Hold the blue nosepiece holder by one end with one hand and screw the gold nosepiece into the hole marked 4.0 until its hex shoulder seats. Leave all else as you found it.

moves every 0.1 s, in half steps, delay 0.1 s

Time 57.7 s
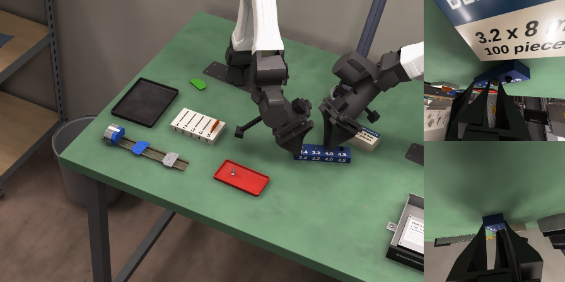C543 R571797568573568498502500600040 L588796567443575465554501416017

hold
hold
L501504502
hold
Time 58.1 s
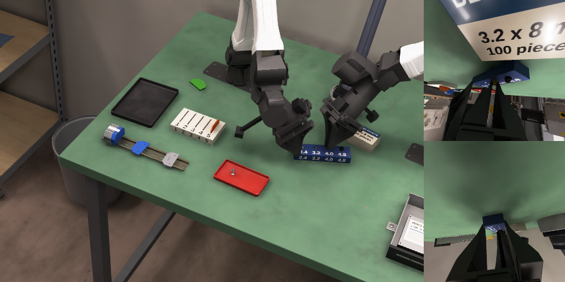C543 R571797568573568498502500600040 L588796566444575464554501416009

hold
L503504503502532496500
L504504507503566495500
L506506510503598495500
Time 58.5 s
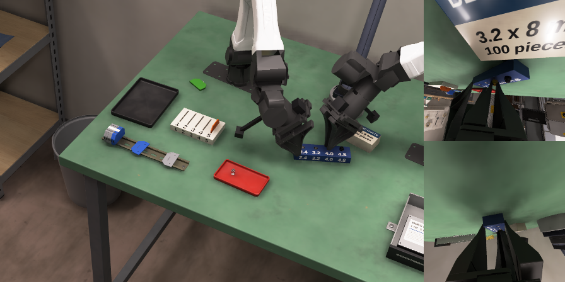C543 R571797568573568498502500600040 L588796566439576476537501407009

L506506510503614495500
L508506509504622492500
L509506508504622492500
L511504507504624492500
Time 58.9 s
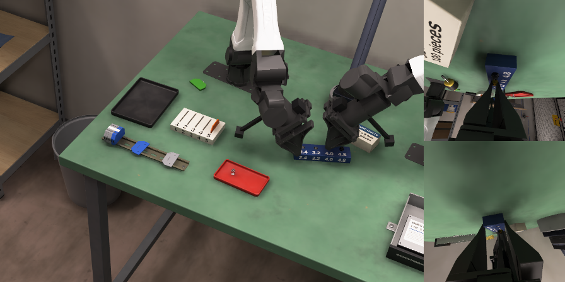C543 R571797568573568498502500600040 L589797568445579527459503409008

L514504504504624492500
L514500501503616495500
L513500500503606495500
L509500498503586495500
